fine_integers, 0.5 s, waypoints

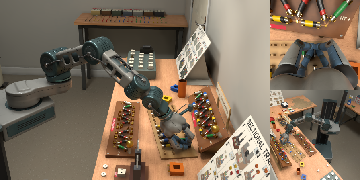R 386 -649 31, 41 -40 -82, -91 -10 -40, 9, tips 0 -11 154, 9 0 153, 0 17 156, -17 0 156. Base. Camera -587 -1161 794, 70 57 -44, 64 -77 1
38628,-64888,3127,-21342,21010,-9447,931,0,-1093,15370,896,0,15254,0,1738,15649,-1745,0,15643,0,0,0

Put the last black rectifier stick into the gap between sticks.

38626,-64902,3941,-21339,21014,-9440,0,0,391,14387,-1431,0,13584,0,-1623,13328,1594,0,13322,-4,0,-4
